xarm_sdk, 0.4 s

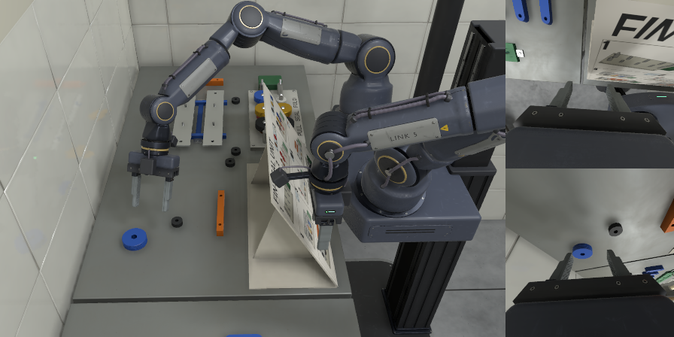R 620 133 929, 12 51 -85, -97 25 1, 65. L 252 328 1043, 0 0 -100, 0 -100 0, 65. Base. Camera 405 976 1759, -2 -76 -65, -100 3 0
right.set_servo_cartesian([619.6, 132.7, 928.6, 179.3, 31.9, -104.7])
right.set_gripper_position(499)
left.set_servo_cartesian([252.2, 327.6, 1043.1, 179.9, 0.1, 0.1])
left.set_gripper_position(498)
base.move(0.0, 0.0, 0.0)

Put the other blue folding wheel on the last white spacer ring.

right.set_servo_cartesian([652.9, 185.2, 924.3, 180.2, 37.3, -119.4])
left.set_servo_cartesian([252.2, 328.1, 1042.9, 179.9, 0.2, 0.1])
base.move(0.0, -0.1, 0.0)
